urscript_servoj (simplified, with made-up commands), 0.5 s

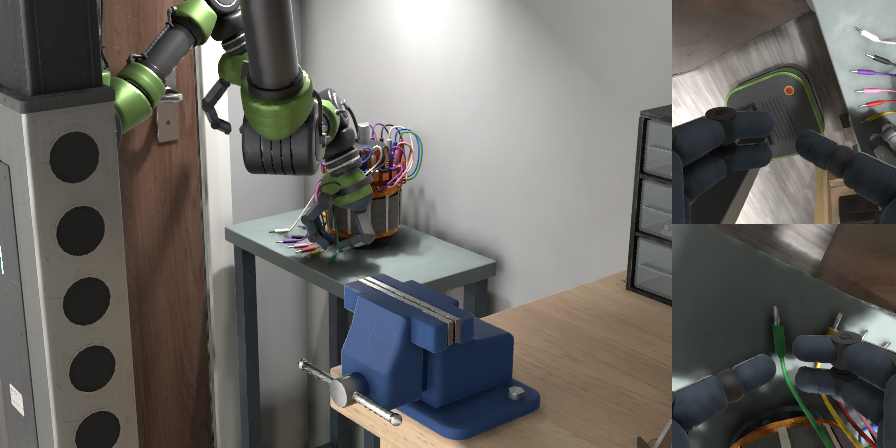R joints -46 17 71 -26 -95 -75, 433 121 20, -10 21 -97, -50 84 23, 11, tips 0 -14 129, 12 14 130, -12 14 130. L joints 16 -15 140 21 -103 145, 334 273 209, -18 8 -98, 86 -47 -19, 13, tips 0 16 130, 12 -14 131, -12 -14 131. Torso joints 665. Base. Camera -619 -1354 672, 55 77 -32, 81 -59 -1
right: servoj([-0.8084, 0.3053, 1.2379, -0.4582, -1.6516, -1.3005])
right: rq_move(234)
right: set_thumb([0.000, -0.014, 0.129])
right: set_index([0.012, 0.014, 0.130])
right: set_middle([-0.012, 0.014, 0.130])
left: servoj([0.2793, -0.2634, 2.4494, 0.3627, -1.8010, 2.5244])
left: rq_move(228)
left: set_thumb([0.000, 0.016, 0.130])
left: set_index([0.012, -0.014, 0.131])
left: set_middle([-0.012, -0.014, 0.131])
set_torso([0.665])
set_base([0.000, 0.000, 0.0000])

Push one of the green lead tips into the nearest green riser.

right: servoj([-0.8108, 0.3190, 1.1638, -0.4600, -1.5948, -1.2844])
right: rq_move(237)
right: set_thumb([0.000, -0.013, 0.130])
right: set_index([0.012, 0.013, 0.131])
right: set_middle([-0.012, 0.013, 0.131])
left: set_index([0.012, -0.015, 0.131])
left: set_middle([-0.012, -0.015, 0.131])
set_base([0.000, 0.000, 0.0001])
